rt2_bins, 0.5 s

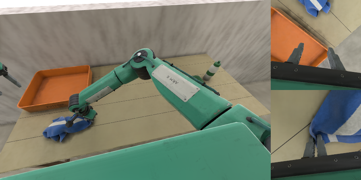R 438 209 15, 0 0 -100, 48 88 0, 7. L 526 479 300, 0 0 -100, -48 87 0, 60. Base. Head -12 52. Camera 128 -12 658, 60 -13 -79, -21 -98 0

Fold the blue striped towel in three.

0 129 130 129 128 128 128 236 128 128 128 128 128 128 115 128 128 128 128 128
